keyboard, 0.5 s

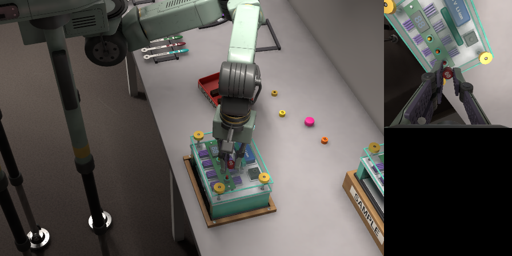R 93 966 806, 1 100 0, 97 -1 -25, 15. Base. Camera 1135, 0 73 68, 100 0 0

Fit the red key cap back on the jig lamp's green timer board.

> a5 w1 x9
